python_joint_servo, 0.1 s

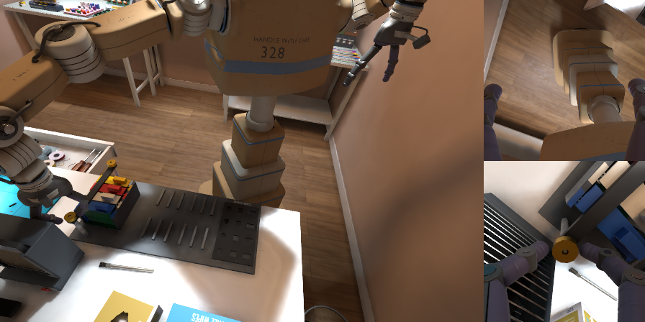R joints 53 73 -63 40 -76 0 -45, 260 -686 120, -1 0 -100, -18 98 0, 31, tips 0 -24 146, 0 23 146. L joints 143 20 -103 119 -68 45 -77, 281 144 438, 0 0 -100, 0 -100 0, 126, tips 0 75 146, 0 -74 147. Torso joints 571. Base. Camera 682 -431 689, -61 33 -72, 38 92 11
right.servo_j([0.921, 1.268, -1.100, 0.704, -1.328, 0.003, -0.787])
right.gripper.move(0.031)
right.move_thumb(0.000, -0.024, 0.146)
right.move_index(0.000, 0.023, 0.146)
left.servo_j([2.494, 0.345, -1.799, 2.083, -1.195, 0.789, -1.350])
left.gripper.move(0.126)
left.move_thumb(0.000, 0.075, 0.146)
left.move_index(0.000, -0.074, 0.147)
torso.move(0.571)
base.move(0.000, 0.000, 0.000)

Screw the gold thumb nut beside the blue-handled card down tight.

right.servo_j([0.919, 1.268, -1.097, 0.704, -1.329, 0.002, -0.776])
right.gripper.move(0.030)
right.move_thumb(0.000, -0.022, 0.146)
right.move_index(0.000, 0.021, 0.146)
